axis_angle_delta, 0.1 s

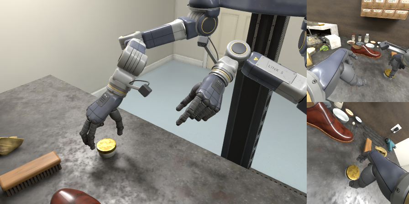R 655 -195 64, 0 0 -100, 97 -26 0, 77, tips 15 1 124, 23 93 126, 6 92 125, -10 40 66, -21 39 59. L 534 -19 158, 49 -50 -72, -82 -54 -19, 51, tips 15 -2 124, 15 -92 125, 6 -43 75, -10 -40 66, -22 -39 60. Camera 991 253 525, -66 -53 -53, -62 78 0

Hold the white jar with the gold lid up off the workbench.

right position: 0.0 -0.1 -0.1; gripper: 7.1; thumb: 0.0 0.5 0.0; index: 0.0 -0.3 0.0; middle: 0.0 -0.5 0.0; ring: 0.0 0.0 0.0; little: 0.1 0.0 0.0
left position: 0.0 0.0 0.0; gripper: 5.1; thumb: 0.0 0.0 0.0; index: 0.0 0.0 0.0; middle: 0.0 0.0 0.0; ring: 0.0 0.0 0.0; little: 0.0 0.0 0.0
